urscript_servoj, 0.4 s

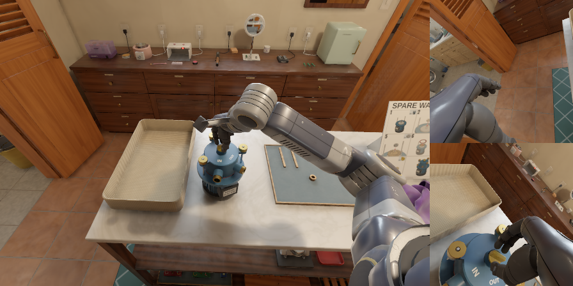R joints 38 69 -67 107 47 -91 46, 505 -113 222, 1 1 -100, 99 14 1, 21, tips 15 29 124, 23 65 125, 5 65 125, -10 42 58, -22 41 53. L joints 95 86 -58 113 76 -91 32, 378 441 308, 0 0 -100, -94 -35 0, 96, tips 15 12 123, 21 -106 124, 4 -106 125, -13 -107 122, -28 -104 102. Torso joints 633. Base. Head -12 45. Camera 100 -4 643, 70 -15 -70, -21 -98 1
servoj([0.6697, 1.2128, -1.1755, 1.8598, 0.8139, -1.5851, 0.7972]) # right
rq_move(199) # right
set_thumb([0.015, 0.029, 0.124]) # right
set_index([0.023, 0.065, 0.125]) # right
set_middle([0.005, 0.065, 0.125]) # right
set_ring([-0.010, 0.042, 0.058]) # right
set_little([-0.022, 0.041, 0.053]) # right
servoj([1.6614, 1.4927, -1.0143, 1.9712, 1.3271, -1.5867, 0.5655]) # left
rq_move(0) # left
set_thumb([0.015, 0.012, 0.123]) # left
set_index([0.021, -0.106, 0.124]) # left
set_middle([0.004, -0.106, 0.125]) # left
set_ring([-0.013, -0.107, 0.122]) # left
set_little([-0.028, -0.104, 0.102]) # left
set_torso([0.633])
set_base([0.000, 0.000, 0.0000])
set_head([-0.2075, 0.7867])

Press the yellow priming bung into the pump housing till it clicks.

servoj([0.6620, 1.2277, -1.1584, 1.8561, 0.8289, -1.5987, 0.7959]) # right
rq_move(192) # right
set_thumb([0.015, 0.027, 0.124]) # right
set_index([0.023, 0.066, 0.125]) # right
set_middle([0.006, 0.066, 0.125]) # right
set_ring([-0.010, 0.040, 0.065]) # right
set_little([-0.020, 0.038, 0.058]) # right
set_base([0.000, 0.000, 0.0001])
